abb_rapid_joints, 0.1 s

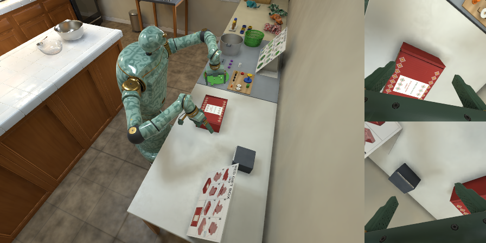R joints 93 62 -68 120 97 -103 28, 547 -282 199, 57 0 -82, -71 50 -50, 110. L joints 117 31 -92 101 131 -109 29, 516 118 206, 17 0 -98, 95 25 17, 110. Torso joints 270. Base. Camera 639 -900 1030, -21 58 -78, 94 34 -1
T_ROB_R: MoveAbsJ [92.6,61.7,-68.5,120.1,97.0,-102.6,27.6], vmax, fine, tool0;
T_ROB_R: g_MoveTo 110.0;
T_ROB_L: MoveAbsJ [116.6,31.1,-92.1,101.0,130.7,-109.3,29.5], vmax, fine, tool0;
T_ROB_L: g_MoveTo 109.7;
Set_torso [270.2];
Set_base [0.0,0.0,0.0];

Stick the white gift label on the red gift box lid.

T_ROB_R: MoveAbsJ [92.6,61.7,-68.5,120.1,97.0,-102.7,27.6], vmax, fine, tool0;
T_ROB_L: MoveAbsJ [117.5,32.2,-92.4,101.8,131.4,-109.9,30.0], vmax, fine, tool0;
T_ROB_L: g_MoveTo 110.0;
Set_base [0.1,0.0,0.0];
